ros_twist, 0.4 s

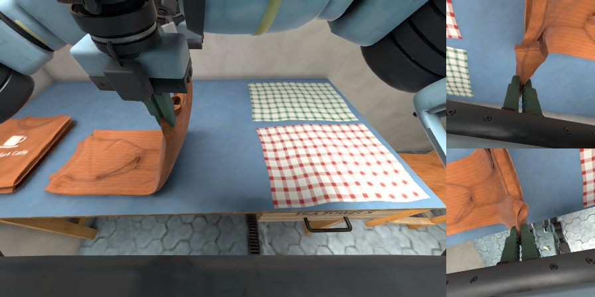R 409 97 1081, 13 1 -99, -5 -100 -1, 5. L 612 97 1070, 24 0 -97, 4 100 1, 7. Base. Head 0 52. Camera 206 -2 1254, 62 0 -78, 0 -100 0

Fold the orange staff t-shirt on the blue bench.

right_twist: {linear: {x: 0.000, y: 0.000, z: 0.000}, angular: {x: 0.00, y: 0.00, z: 0.00}}
right_gripper: {position: 0.000}
left_twist: {linear: {x: 0.000, y: 0.000, z: 0.000}, angular: {x: 0.00, y: 0.00, z: 0.00}}
left_gripper: {position: 0.006}
cmd_vel: {linear: {x: 0.003, y: 0.098}, angular: {z: 0.000}}
head: {pan: 0.00, tilt: 0.00}
